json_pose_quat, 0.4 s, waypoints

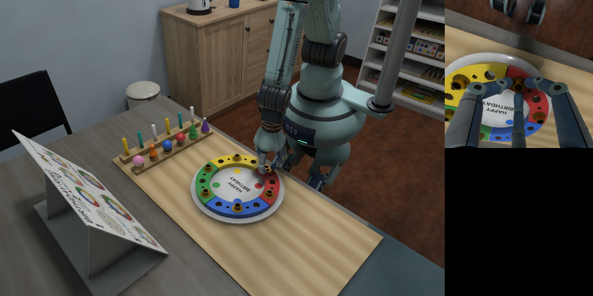R 311 70 59, 0 0 -100, 22 97 0, 25, tips 0 -21 146, 18 10 146, -18 10 146. Base. Camera 934 518 744, -54 -56 -63, -72 69 0
{"arm": {"position": [0.311, 0.070, 0.059], "rotation": [0.001, 0.112, 0.994, 0.000], "gripper": 0.025, "thumb": [0.000, -0.021, 0.146], "index": [0.018, 0.010, 0.146], "middle": [-0.018, 0.010, 0.146]}, "base": [0.000, 0.000, 0.000]}

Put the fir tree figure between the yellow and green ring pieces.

{"arm": {"position": [0.316, 0.037, 0.085], "rotation": [0.001, 0.160, 0.987, 0.000], "gripper": 0.040, "thumb": [0.000, -0.028, 0.147], "index": [0.024, 0.014, 0.147], "middle": [-0.024, 0.014, 0.147]}}
